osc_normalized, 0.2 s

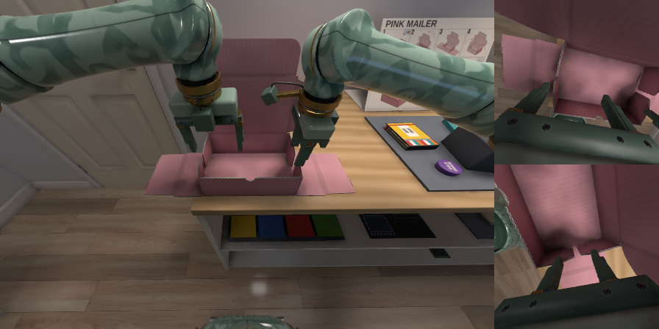R 505 -122 930, 8 2 -100, 100 -1 8, 52. L 499 68 956, 6 -4 -100, 0 -100 4, 95. Base. Head 0 49. Camera 219 -1 1207, 66 0 -75, 0 -100 0

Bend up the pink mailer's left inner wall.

[0.000, 0.000, 0.000, 0.000, 0.000, 0.000, 0.04, -0.008, 0.303, 0.054, -0.114, -0.165, 0.013, -0.73, 0.000, 0.000, 0.000, 0.000, 0.000]
